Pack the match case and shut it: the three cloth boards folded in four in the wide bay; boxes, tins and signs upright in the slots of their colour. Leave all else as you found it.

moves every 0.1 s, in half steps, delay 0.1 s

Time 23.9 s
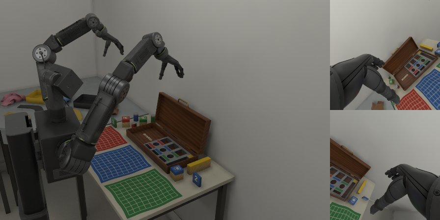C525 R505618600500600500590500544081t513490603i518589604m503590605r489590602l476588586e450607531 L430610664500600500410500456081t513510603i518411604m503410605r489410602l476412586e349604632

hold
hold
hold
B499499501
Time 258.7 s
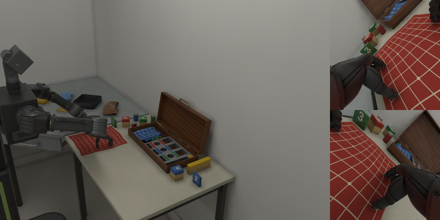C525 R405758672501600501584498554072t513497604i517582605m503581605r489582602l476582589e416684596 L379758715501600501413501450072t513503605i518418605m503418605r489418602l477419589e293694737

R498504499 L498504499
hold
hold
Rt500503500i500498500m500498500r500498500l500498501 Lt500498500i500503500m500502500r500502500l500501500
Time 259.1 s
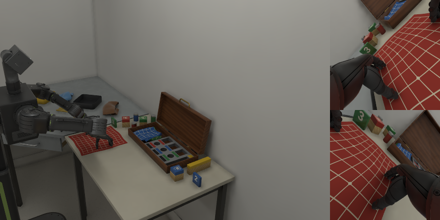C525 R405759672501600501584498554073t512497604i517582605m503582605r489582602l476582589e416684596 L379759715501600501413501450073t512503605i518418605m503418605r489418602l477419589e293695737

Rt501507501i500497501r500494500l500495502 Lt500496500i500502500m500501500r500506500l500503501
Rt501514501i500493501m500496500 Lt500488501i500506501m500503500
Rt501521501i500490501m500494500r500495500 Lt501480501i499509501m500506500r500505500l499501501
Rl500498501 Lt501480501i499509501m500507500l499500500
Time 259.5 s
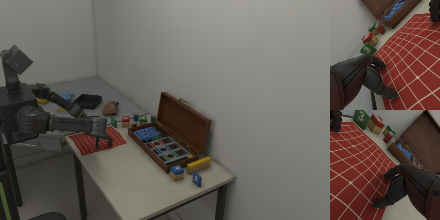C525 R405758672501600501584499555061t512504605i517575606m503578605r489576602l476577591e416684597 L379758715501600501413501450063t512497605i518424606m503421605r489424602l478424591e293694737

Rt501514500m500496500r500497500l500497501 Lt501484500r500502500
Rt501509499i500497499m500496500r500496500l501496501 Lt501487499i500505500m500504500r500503500l500502500
Rt501504499m500496500r500494500l501494500 Lt500512498i501494499m500498500r500498500l500497499
Rt501501499r500496500l500497500 Lt500503499m500501500r500500501l500499500
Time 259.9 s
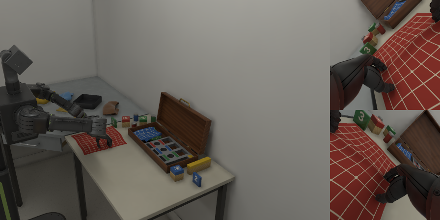C525 R405758672501600500584499555044t512514605i517569606m503573605r489572602l477573592e416684597 L379758715501600500413501450045t512486605i517430606m503426605r489426602l477425591e293694737

Rt500496500i500502500m500501500r501500500l500501500 Lt500513499i500495499m500499500r500499500l500501500
Rt500492500i500505500m500503500r500505500l500504500 Lt500510499l500501500
Rt500491500i500506500l500505499 Lt501511499
Rt500489500r500504500
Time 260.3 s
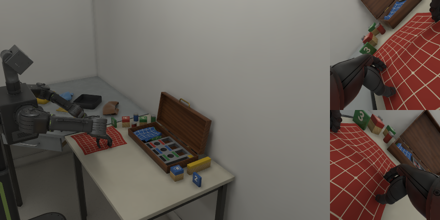C525 R405758673501600501584499555051t512510604i517573606m503574605r489574602l477575592e416684597 L379759715501600501413501450058t512496604i517425605m503426605r489425602l477424591e293695737

Rt501490500 Lt501506500
Rt501492500 Lm500498500
Rt501494500l500499500
Rt500501500r500496500l500496501 Lt500497500i500501500m500501500r500504500l500504501
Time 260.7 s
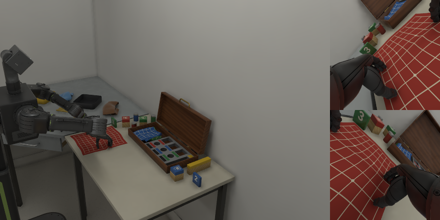C525 R405759673501600501584499554061t512501604i517575606m503575605r490575602l477577591e416684597 L379759715501600501413501450061t513499604i517425605m503426605r489425602l477423591e293695737

Rt501511500i500497500m500498500r500495500l500495501 Lt500488500i500504500m500503500r500506500l500506501
Rt501518499i500493500m500496500 Lt501481500i500508500m500505500
Rt501522499i500491500m500495500 Lt501479499i500510500m500506500r500504500l500504500
R501504498t501520498i500491500m500493500r500496500l500497500 Lt501481498i500510499m500507499r500505500l500504500
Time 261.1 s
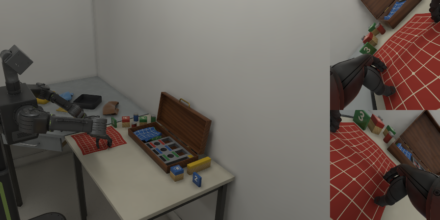C525 R405758672501600501584499555048t513510604i517571606m503572605r490571602l477572592e416684597 L379758715501600501413501450046t513489604i517431605m503430605r489431602l477429592e293695737

Ri500492499m500492499r500493500l500494500 Lt501490498i500507499m500507499r500508500l500507500
Rt500505499i500495499m500495499r500494500 Lt500497499m500505500r500506500
Rt500495501i500499500m500499500r500498500l500499500 Lt500506501i500499500m500500501r500501500l500501500
Rt499487502i500503501m500503501r500503500l500503500 Lt499512502i500495501m500496501r500495500l500495500
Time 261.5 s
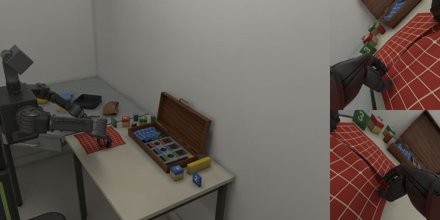C525 R405759673502600501584498554026t513526603i517564605m503565604r490565602l477566592e416684596 L379759715501600501413502450026t513476603i517438605m503437604r489438602l477436592e293695737

Rt499486502i500504501r500504500l500504500 Lt499513502i500494501m500495501r500494500
Rt499486501i500504500 Lt499512501i501495500m500495500l500496500
Rt500488500i500503499m500501500 Lt500511500m500498500
Rt500489500i500501500 Lt500509500i500499500
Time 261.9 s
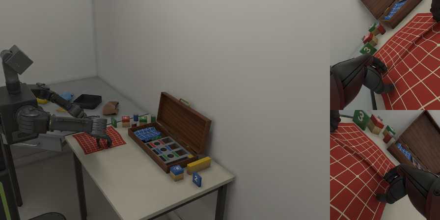C525 R405758673501600501584498554041t512514604i517568606m503567605r490568602l477570592e416684596 L379758715501600501413502450042t512486604i518432605m503432605r489432602l476430592e293695737

Rt500491500 Lt500508500
Rt500503500i500498500m500499500r500495500l500495500 Lt500497500i500502500r500504500l501504500
Rt501514500i500495500m500497500r500494500l500494500 Lt501487500i500505500m500502500r500505500l500505500
Rt502522498i500491499m500496500 Lt501480498i500509499m500504500
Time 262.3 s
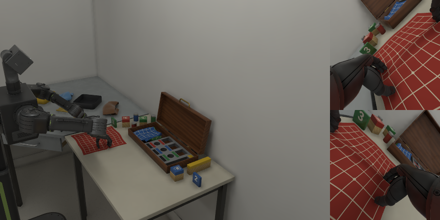C525 R405759672501600501584499554047t512508604i517568605m503567605r490566602l477568592e416684596 L379759715501600501413501450047t512491604i518432605m503432605r489433602l477432592e293695737

Rt502521497i500491499m500496499 Lt502479497i500509499m500504499l500502500
Rt501517496i500491498m500494499r500496500l500496500 Lt501483496i500509498m500506499r500504500l500504500
Rt500506499r500494500l500494500 Lt501493499i500505500m500505500r500506500l500506500
Rt499499501i500498500l500494500 Lt500500501r500506500l500506500
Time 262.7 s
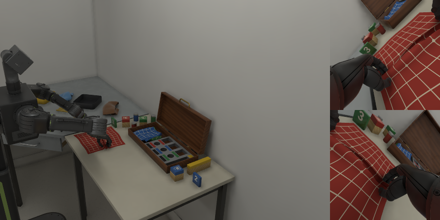C525 R405759673501600501584498554016t514531601i517558604m503561604r490561602l477563592e416684596 L379759715501600501413501450017t514469601i518443604m503437604r489438602l477437592e293695737

Rt499495502m500498501r500495500l500495500 Lt499504502i500500501m500502501r500505500l500505500
Rt499495502i500501501 Lt499505502m500502501r500504500l500504500
Rt500495501i500501501r500499500l500499500 Lr500502500l500502500
Rt500493502i500502501m500501501r500502500l500503500 Lt500506501i500498500m500500501r500498500l500498500
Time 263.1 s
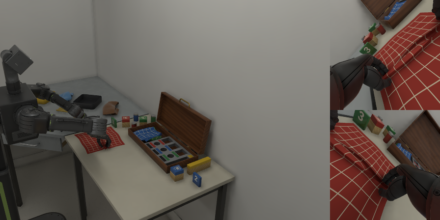C525 R405759672502600501584498554018t513527603i517557605m503558605r490555602l476557592e416684596 L379759715502600501413502450018t513473603i518443605m504441605r489445602l476443592e293695737

Rt500491502i500504501m500503501r500506500l500506500 Lt500509501i500496500m500498500r500494500l500494500
Rt500491501r500506500l500506500 Lt500510501r500494500l500494500
Rt500490501i500504500m500503500 Lt500509501i500497501
Rt500491501 Lt500508501m500498501
Rt500492501m500502500 Lt500507501
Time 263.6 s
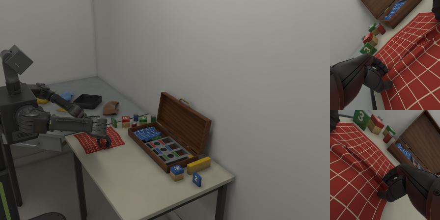C525 R405758672502600501584498554028t513521604i517561605m503561605r490561602l476563592e416684596 L379758715501600501413502450028t513480604i518439605m504439605r489439602l476437592e293695737

Rt500492501m500501500 Lt499507501
Rt500501500i500499500m500499500r500496500l500496500 Lt500498500i500502500m500501500r500505500l501504500
Rt500510498i500496499m500497499r500495500l500495500 Lt501489498i500506499m500503499r500506500l501506500
Rt501517496i500492499m500496499 Lt501482496i500509498m500504499
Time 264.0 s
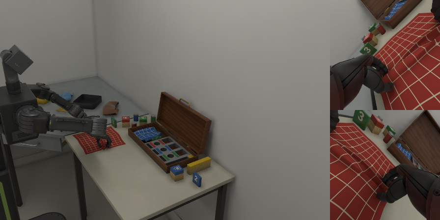C525 R405758673501600501584499554031t513518604i517562605m503562605r490561602l476563592e416684596 L379758715501600501413501450032t513483604i518439606m503439605r489439602l477438592e293695737

Rt501518496i500492499m500496499 Lt501482495i500509497m500505498r500503500
Ri500494499m500496500r500499500l501499500 Lt501487496i500507498m500504499r500503500l500503500
Rt501507498i500495499m500496500r500498500l501498500 Li500505499m500504500r500503500
Ri500496499m500496500r500496500l500496500 Lt500496499l500503500
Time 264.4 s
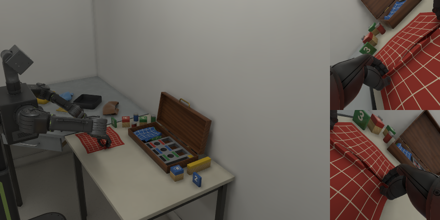C525 R405759673502600501584498554008t514535601i517554604m503557604r490557602l476558592e416684596 L379759715501600501413501450007t514466600i518448603m504444604r489445602l477443592e293695737

Ri500496500r500496500l500496500 Li500503500m500502500r500503500l500503500
Rt500504499i500495499m500497499r500497500 Lt500497500i499504499m500502500l500503500
Rm500497500r500498500l500498500 Lt500496500i499505499m500503500r500503500
Rt500505499i500495499m500497500r500498500l500498500 Lt500496499l500502500
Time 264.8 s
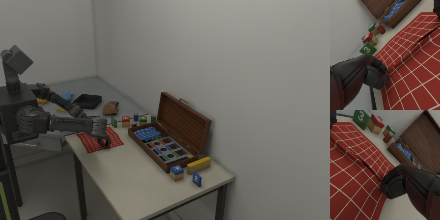C525 R405759672502600501584498554003t514537601i518552604m503553604r490552602l477554592e416684596 L379759715501600501413502450001t514462600i517450604m504447604r489449602l477448592e293695737

Rt500506498r500498500l500498500 Lt501495499i500506499m500503500r500503500l500502500
Ri500494499m500497500r500498500l500498500 Li500507498m500504499l500503500
Rm500497499r500498500l500498500 Lt501494498r500502500
Rt500507498i500494498m500496499 Li500507498m500504499r500502500l500502500
Ri499493498r500498500
Rl500499500
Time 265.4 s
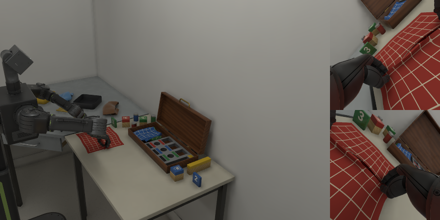C525 R405759672502600501584498554001t514538601i518551604m503552604r490549602l477551592e416684596 L379759715501600501413502450000t514462601i517451605m503450604r489453602l477451592e293695737

Rt501508497m500496499l500498500 Lt501493497i500508497r500501500l500501500
Ri500492498r500499500 Lm500503499r500501500
hold
Rm501495498r500499500
Rt501509496i500492497r500499500l500499500 Lt500492497r500501500
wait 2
R500498493 L500498493
R500494488 L499492487i499509497m500504499l500501500
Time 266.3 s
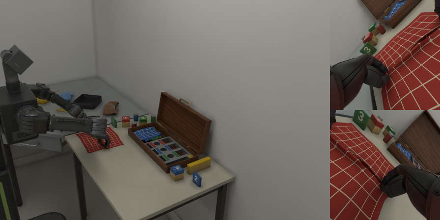C525 R405759672502600501584498554000t514538602i518550605m504551605r490547603l477548592e416684596 L379759715501600501413502450000t514462601i518450605m503450604r489454603l477452592e293695737

R500490486 L498488482
R499486483 L496486481
R501488477502498501500 L496488473500498500500r500501500
R504494469e507488474 L499494466
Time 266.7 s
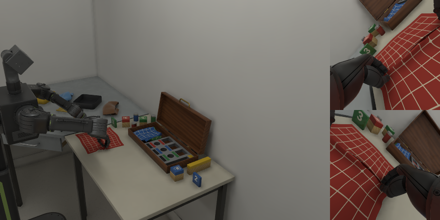C525 R405757670501600501584498555000t514538602i518550605m504551604r490547602l477548592e416684595 L379757713501600501413501450000t514462601i517451605m503451604r489454602l477453592e293695737

R504498464500496500500 L502498461500496500500
R506500461 L501500458t501491497
R505500463500496500500 L501500458500496500500
R506500461 L498500458500496500500e527510491
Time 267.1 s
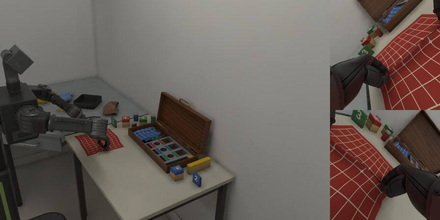C525 R407757664501600501583498556000t514538602i518550605m504551604r490547602l477548592e418682588 L379757706501600501415501448000t514462602i517450605m503451605r489455603l477453592e297697736

R503500462500496500500 L501500458500496500500i500510497m500504499r500501500l500501500
R506502461 L500500457500496500500t501491496
R506500461500496500500 L501500458
R505500463 L499500461500496500500t500491496r500501500l500501500
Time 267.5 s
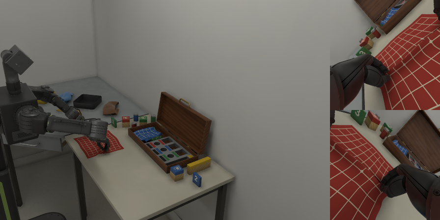C525 R407757659501600501582498558000t514538602i518550605m504551604r490547602l477548592e418681583 L379757700501600501416501446000t514462602i518451605m503452605r489456603l477454592e300698735

R503500473 L500500471t500494498i499509497m501503499
R503500485500498500500m500496499 Lt500495498i499508497m501502499
Rt500504498i500494498m500497499r500501500l500501500 Lt499499499i499506498m500501499r500499500l500499500
Rt499496501i500498500m500499500r500503500l500503500 Lt499505501i499502499m500499500r500495500l500495500
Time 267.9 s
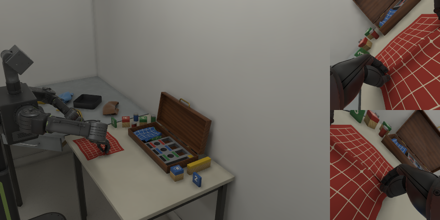C525 R408757655501600502581498559000t514538602i518550605m504550605r490547602l477548592e419681578 L379757696501600501416502445000t514462602i518451606m504452605r489456603l477455592e303700733

R498498499t498491503i500500501m499500501r500504500l500505500 L498498499t499509502i500499500m500498500r500493499l500494500
Rt498488503i500504501m499503501r500506500l500506500 Lt499510502i500497500m500496500r500493499l500494500
Rt499490502l500505500 Lt499509502i500495501m500496501r500494500l500494500
Rm500503500 Li500496500m500497500l500495500
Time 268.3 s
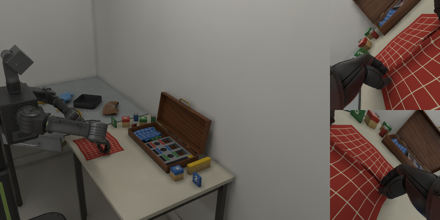C525 R408757655501600501581498559010t513529604i518551605m503552606r490552602l476553592e419681578 L379757696501600501416501445010t513471604i518450605m503449605r489449602l477449592e303700733

Rt500498500 Lt500502500
Rt500499500i500501500m500502500r500502500l500502500 Lt500501500i500498500m500498500r500498500l500498500
R498498499t500498500i500503500m500503500r500503500l500503500 Lt500502500i500497500m500497500r500497500l500497500
L498498499
Rt500498500 Lt500502500
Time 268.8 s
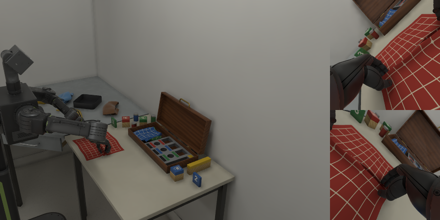C525 R408757655501600501581498559017t513525604i518554606m503555606r490555602l476557592e419681578 L379757696501600501416501445017t512475604i518446605m503446605r489445602l477444592e303700733

Rt500498500i500502500m500501500r500502500l500502500 Lt500502500i500498500m500498500r500498500l500498500
Rt500497500i500502500m500502500r500503500l500503500 Lt500503500i500497500m500497500r500497500l500497500
hold
hold
R498498499t500498500i500502500m500502500 Lt500503500i500498500m500498500r500498500l500498500
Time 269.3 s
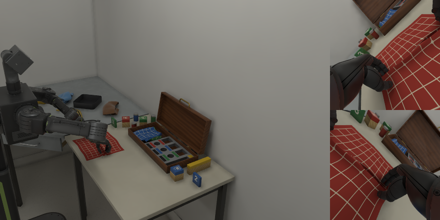C525 R408757655501600501581498559024t512521604i518558606m503558606r490559603l476561592e419681578 L379757696501600501416501445025t512479605i518442605m503442605r489441602l477440592e303700733

Rt500497500i500503500m500503500r500502500l501503500 L498498499t500503500i500498500m500497500r500497500l500497500
Li500498500
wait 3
Rt500498500i500502500m500502500r500502500l500501500 Lt501503500i500498500m500498500r500498500l500498500
Rt500497500i500503500m500503500r500503500l500502500 Li500497500
R498498499
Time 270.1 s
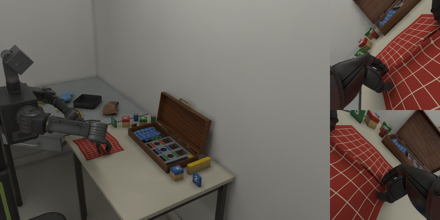C525 R408757655501600501581498559031t512518604i518561606m503561606r490561603l477564592e419681578 L379757696501600501416501445031t512482605i518439605m503438605r489438602l476436592e303700733

hold
R500496500t501498500i500501500m500501500r500502500l500502500 L498496499t500502500i500498500m500498500r501498500l500498500
R502488501i500501500m500501500 L502488501i500499500
R503478502t500498500i500502500m500502500l500502500e502482504 L504478501t500502500i500498500m500498500r500498500l501498500
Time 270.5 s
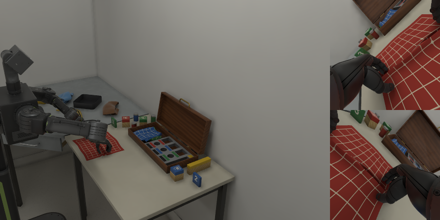C525 R408756655501600501581498559037t513515604i518564606m503564606r490565603l477566592e419681578 L379756696501600501416501445038t513485605i518435605m503435605r490435602l476433592e303700733

R505470503t500498500r500502500l500502500 L508470503t500502500m500498500r500498500l501498500e510480507
R507468504t500498500m500502500 L508468503t500503500i500498500m500498500r500498500l500498500e513472509
R507468504t500497500i500502500m500502500r500503500l500502500 L507468504i500498500m500498500r500498500l500498500e513468509
R508470505t500498500 L508468505e513466509
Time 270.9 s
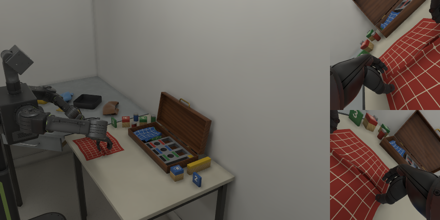C525 R409752656501600501581498559041t513513604i518566606m503566606r489567603l477568592e419678578 L381752696501600501416502445042t513488605i518434605m503433605r490433602l477431592e304698734

R518478512 L521478511e520468506
R530490520 L533490519500502500500e523476501
R537500527500502500500 L544500524e525484498
R542504530 L546504528500502500500
